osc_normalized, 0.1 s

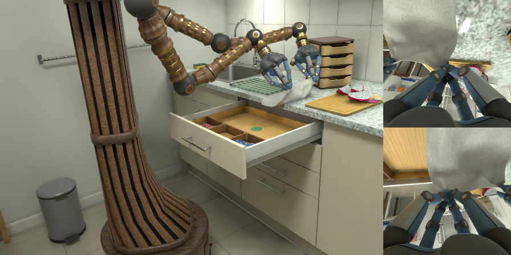R 721 -68 1002, 43 -42 -80, 83 -16 53, 0, tips 0 -11 179, 14 -1 182, 2 8 182, -10 2 182. L 892 13 1001, 5 -60 -80, 42 74 -53, 0, tips 0 8 181, 10 1 184, -2 -10 184, -10 0 184. Base. Camera 108 -1552 1413, 9 93 -35, 99 -12 -8

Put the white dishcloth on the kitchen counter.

[-0.008, 0.022, 0.001, 0.000, 0.000, 0.000, 1.00, 0.000, 0.000, 0.000, 0.000, 0.000, 0.000, 0.000, 0.000, 0.000, 0.000, 0.000, 0.000, -0.011, 0.018, 0.000, 0.000, 0.000, 0.000, 1.00, 0.000, 0.000, 0.000, 0.000, 0.000, 0.000, 0.000, 0.000, 0.000, 0.000, 0.000, 0.000, 0.000, 0.000, 0.000]
